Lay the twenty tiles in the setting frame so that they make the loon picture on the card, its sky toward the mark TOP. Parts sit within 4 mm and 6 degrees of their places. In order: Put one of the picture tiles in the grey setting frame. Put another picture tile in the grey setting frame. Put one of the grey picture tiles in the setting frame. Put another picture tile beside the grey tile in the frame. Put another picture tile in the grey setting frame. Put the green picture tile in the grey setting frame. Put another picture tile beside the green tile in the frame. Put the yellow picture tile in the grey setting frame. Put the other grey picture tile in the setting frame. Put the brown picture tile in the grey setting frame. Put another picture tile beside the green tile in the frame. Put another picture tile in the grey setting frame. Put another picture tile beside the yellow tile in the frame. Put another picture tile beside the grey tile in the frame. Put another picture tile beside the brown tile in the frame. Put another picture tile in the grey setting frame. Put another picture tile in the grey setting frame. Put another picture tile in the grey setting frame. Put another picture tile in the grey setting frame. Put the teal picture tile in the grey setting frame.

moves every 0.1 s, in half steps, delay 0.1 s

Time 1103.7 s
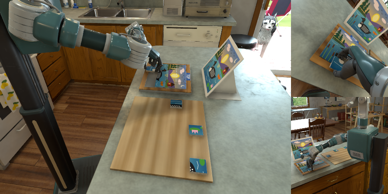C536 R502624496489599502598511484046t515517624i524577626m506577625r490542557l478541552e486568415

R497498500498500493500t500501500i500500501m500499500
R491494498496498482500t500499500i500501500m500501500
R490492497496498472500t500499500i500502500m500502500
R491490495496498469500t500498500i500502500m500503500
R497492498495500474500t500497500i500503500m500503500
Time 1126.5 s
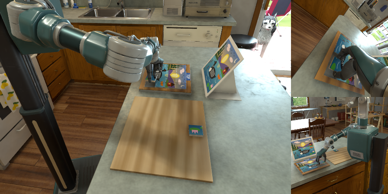C536 R502618463500600500523500597045t514514624i524574625m507574625r490542557l478541552e484549362

R497502508500496500500
hold
hold
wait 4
R494506501500498500500
R492514501e502498504
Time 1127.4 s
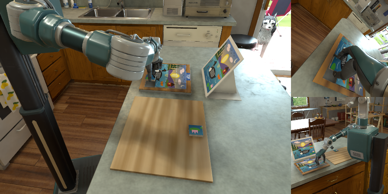C536 R502619466500600500516500599045t514514624i524574625m507574625r490542557l478541552e484549364

R492518501e500502503
R496514502
R502510501
R507506500
R504508501
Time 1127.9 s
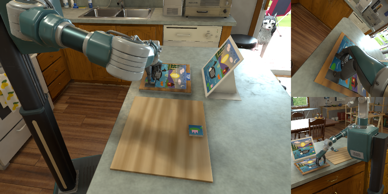C536 R501623466500600500515500599045t514514624i524574625m507574625r490542557l478541552e485550364

R500512500
hold
hold
hold
R499500502501500498500t500505500i500498500m500498500
R497498500507500498500t500499500i500499500m500499500
